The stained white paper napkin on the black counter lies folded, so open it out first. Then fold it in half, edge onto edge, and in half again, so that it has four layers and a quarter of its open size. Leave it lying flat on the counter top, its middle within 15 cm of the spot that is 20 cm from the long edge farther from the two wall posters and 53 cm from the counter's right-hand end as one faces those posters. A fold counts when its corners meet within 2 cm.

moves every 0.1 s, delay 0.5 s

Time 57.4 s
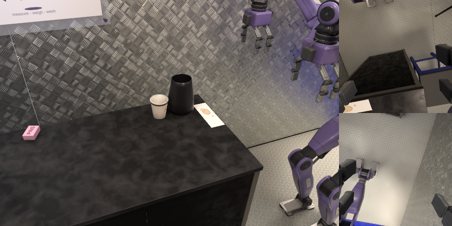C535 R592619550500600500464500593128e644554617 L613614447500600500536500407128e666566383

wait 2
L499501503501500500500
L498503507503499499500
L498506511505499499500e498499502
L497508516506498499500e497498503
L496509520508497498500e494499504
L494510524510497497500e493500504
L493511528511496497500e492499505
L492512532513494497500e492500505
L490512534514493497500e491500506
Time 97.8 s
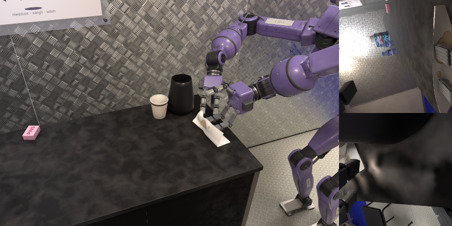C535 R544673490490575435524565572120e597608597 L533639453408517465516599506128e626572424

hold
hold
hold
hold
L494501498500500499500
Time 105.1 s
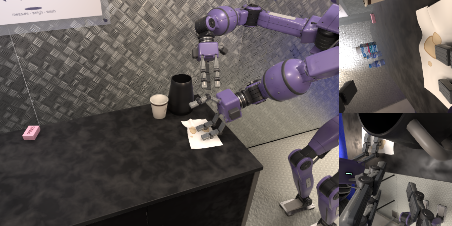C535 R541640503508579439494562578037e598597597 L522649450409531473529595509128e625574425

R500500501 L522501507500498500500
L522500508500498500500
R500500500 L522500507499498500500
L521501507499498500500
L516501505500498500500
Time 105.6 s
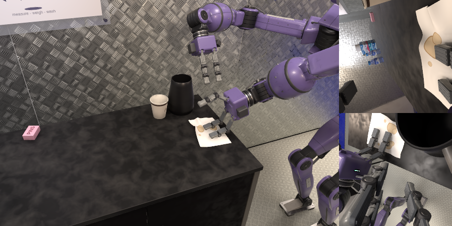C535 R540633501521582446471557577038e592597587 L531649453410531470529595510127e626572424

L511500504
L505497502
L502494501
L505489502498500504500
L511485505497500509500
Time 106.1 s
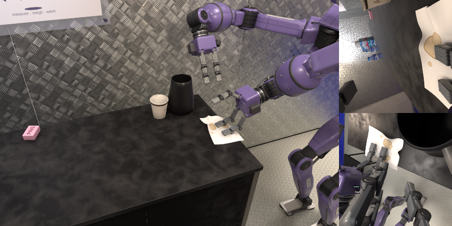C535 R540633502520582446471557577038e592597587 L543649457411531467529595510127e627570425

L518490507497500509500
L522496508497499508500
L524500509497499508500
L524500510497500508500
L524499509497500507500
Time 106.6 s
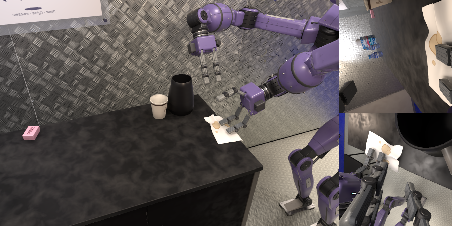C535 R540633502520582446471557577038e592597587 L547646458410528466527596510128e627568426

L523499508497500507500
L514500505
hold
L500500500
hold
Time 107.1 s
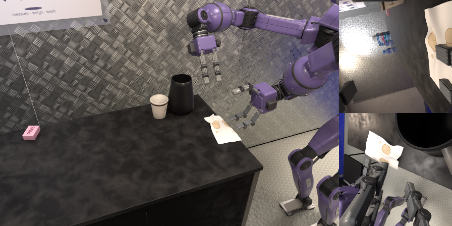C535 R540633502520582446471557577038e592597587 L559643463407512465511599505128e624571431

L501503501500500501500
L507515503499500503500
L511528504498500505500
L506537502
L497538499
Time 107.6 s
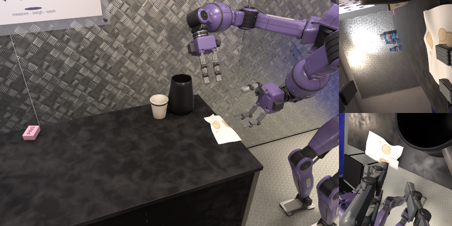C535 R540633502520582446471557577038e592597587 L565643465407505465505600502128e622574434

L486527494
L479514492
L479503492
L483497493
L490491496
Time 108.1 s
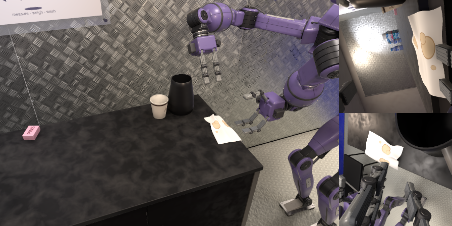C535 R540633502520582446471557577038e592597587 L568653466406500465500600500128e618585439

L497488499
L502486501
L503485501e501486501
L503485501
L502484501
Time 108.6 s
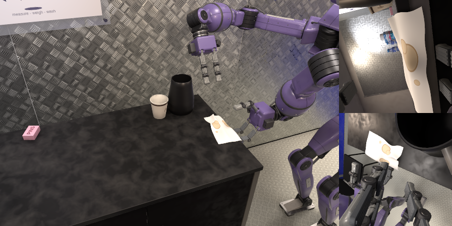C535 R540633502520582446471557577038e592597587 L559661463407500464500600500128e618590438

L500484500
L497484499
L494484498
L491485496
L488487496
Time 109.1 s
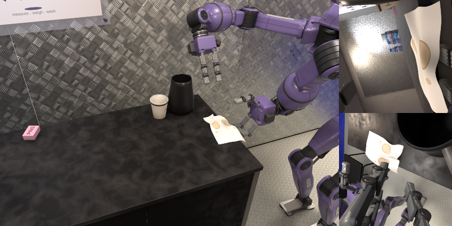C535 R540633502520582446471557577038e592597587 L559653463406500465500600500128e619583437

L488491496
L492495497
hold
hold
hold
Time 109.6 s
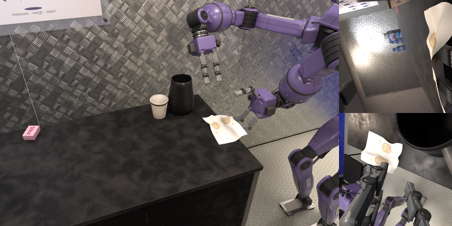C535 R540633502520582446471557577038e592597587 L557644462406500465500600500128e621576435

hold
hold
L495501498500500499500
L489503497501500498500
L488504497501500498500
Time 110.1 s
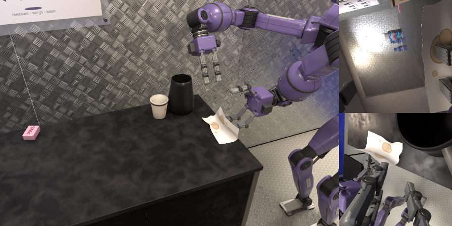C535 R540633502520582446471557577038e592597587 L553642461406500465500600500128e622574434

L491503498501500498500
L493502498501500498500
L493502498501500498500
L492502498500500498500
L492502498500500498500
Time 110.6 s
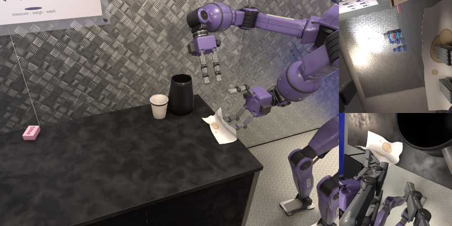C535 R540633502520582446471557577038e592597587 L551642460407502465501600501128e622574434

L492502498501500498500
L492502498501500498500e501505493
L490502497501500498500e502509486
L488502497501500498500e501508490
L492500498
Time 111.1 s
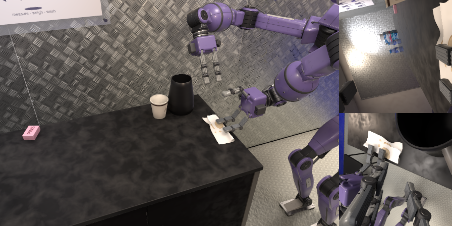C535 R540633502520582446471557577038e592597587 L546644459407505464505600502128e623574433

L498500500
hold
hold
L499496498
L500493497500502499500
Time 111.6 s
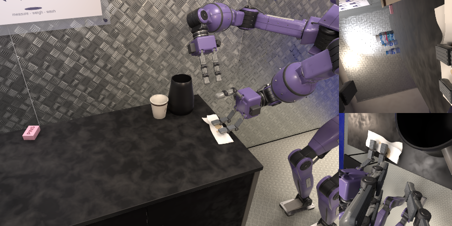C535 R540633502520582446471557577038e592597587 L541645457407509464509600504128e623577429

L504495492501508496500e513489476
R501501498 L509501487502514493500e522493456
R506508489500504502500 L512503483502517492500e529491450
R511516480501509503500 L511503485502516492500e531492453
R513520479501511504500 L508502492501511495500
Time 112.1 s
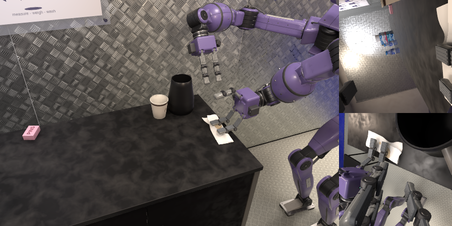C535 R540633502520582446471557577038e592597587 L540645457407510464509600504128e623576429

R513519479501511504500
R513520478501511503500
R512520477500510503500e501501502
R513519476500506502500e499501498
R513517476 L500500499
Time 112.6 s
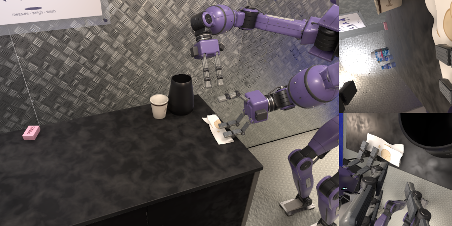C535 R542637497515583446475556579038e593598589 L545644451403521486521598503128e635571409

R512516476
R511517478500500500500
R507509486
R503503495
hold
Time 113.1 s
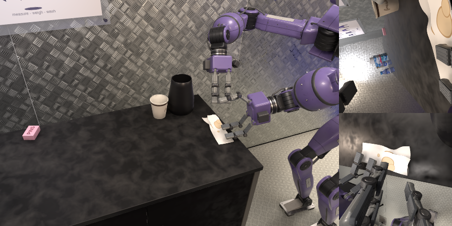C535 R550648485500584446486554583038e593599590 L546645450403523490523597502128e637571406

hold
R500506499 L503502499500499500500
R500511497 L506504497500498500500
R499511496 L504505498
R498507497 L501504498
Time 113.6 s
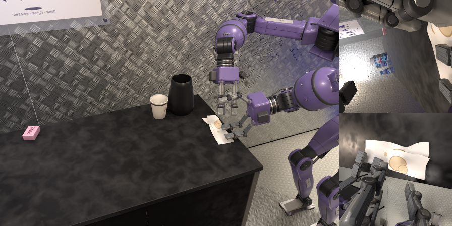C535 R554654476500584446486554583038e591602585 L545645450403522490522597502128e637571406

R498504499 L499504499
L499504499
L499504500
L499504499
R497500498
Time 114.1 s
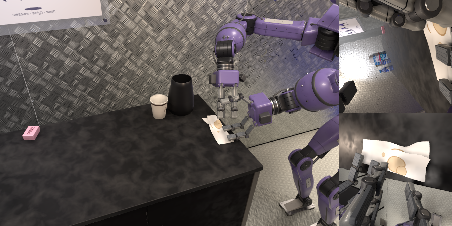C535 R554657475500584446486554583038e590604584 L547646449403523489522597503128e637572406

R494500496
R493499496
R493498498
R494498498
R494498497
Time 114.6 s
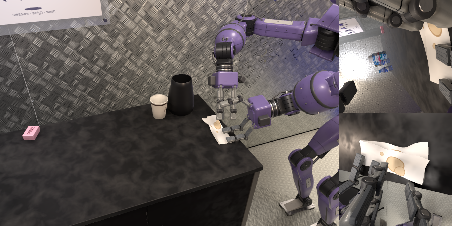C535 R553658474500584446486554583038e590604584 L547648449403522488522597503128e636573406

R494499497
R493499498
R493500498
R494500498
R494501498
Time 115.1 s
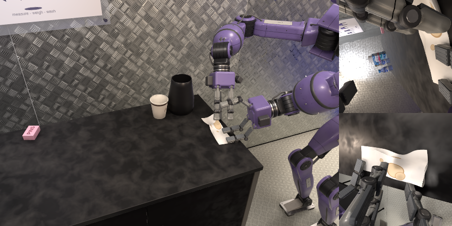C535 R550658473500584446486554583038e589605581 L547648449403523489522597503128e636573406

R495501498
R497501498
hold
hold
hold
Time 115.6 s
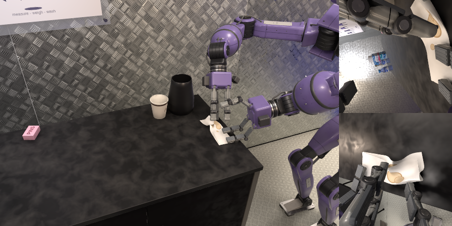C535 R547657472500584446486554583038e588606579 L547648449403523488522597503128e636573406

R504499503
R509496506e504493511
R510491509
R507487513
R501485519
